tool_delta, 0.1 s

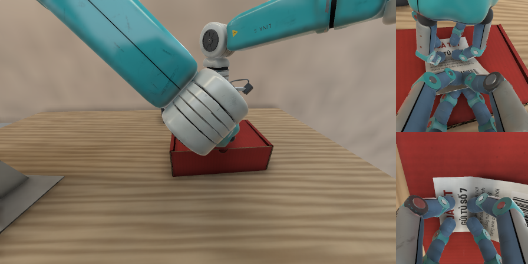R 47 189 396, -1 100 2, -64 1 -77, 23, tips 0 -20 123, 16 0 122, 0 17 122, -20 0 123. L 55 166 327, 23 51 83, 65 -72 26, 0, tips 0 6 122, 7 0 122, 0 -6 123, -7 0 122. Base. Head 0 28. Camera 1061, 0 47 88, 100 0 0

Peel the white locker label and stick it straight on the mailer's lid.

R502501509500501500511t500499500i511500504m500510504r498500501 L500500500500500500502t500502500i502500500m500498500r498500500 B500500500
